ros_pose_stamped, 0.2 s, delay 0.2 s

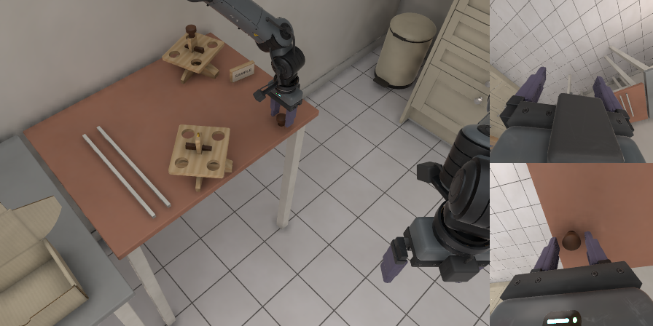R -151 -182 33, 0 0 -100, -74 -67 0, 50. L 463 -32 363, 0 0 -100, 0 -100 0, 94. Base. Camera 687 -293 935, -59 0 -81, 0 100 0
right_pose: {position: {x: -0.1511, y: -0.1817, z: 0.0328}, orientation: {x: 0.913, y: -0.408, z: 0.000, w: 0.000}}
right_gripper: {position: 0.0501}
left_pose: {position: {x: 0.4626, y: -0.0324, z: 0.3629}, orientation: {x: -1.000, y: 0.000, z: 0.000, w: 0.000}}
left_gripper: {position: 0.0940}
base: {forward: 0.0000, left: 0.0000, turn_left: 0.000}

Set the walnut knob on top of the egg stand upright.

right_pose: {position: {x: -0.1514, y: -0.1818, z: 0.0275}, orientation: {x: 0.913, y: -0.407, z: -0.001, w: 0.000}}
right_gripper: {position: 0.0101}
left_pose: {position: {x: 0.4625, y: -0.0324, z: 0.3629}, orientation: {x: -1.000, y: 0.000, z: 0.000, w: 0.000}}
